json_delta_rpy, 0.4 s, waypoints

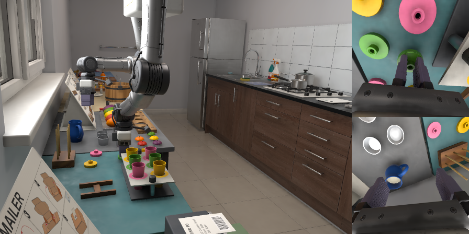R 244 -183 985, 1 15 -99, 18 97 15, 94. L 110 42 816, 0 0 -100, 10 100 0, 16. Base. Camera 265 1199 1262, -30 -92 -24, -95 30 4

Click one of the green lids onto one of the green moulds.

{"right": {"position": {"x": 0.0, "y": 0.2, "z": 0.0}}, "left": {"position": {"x": -1.8, "y": 35.9, "z": 72.7}, "grip": 0.09}, "base": {"forward": 0.0, "left": 0.1, "turn_left": 0.0}}
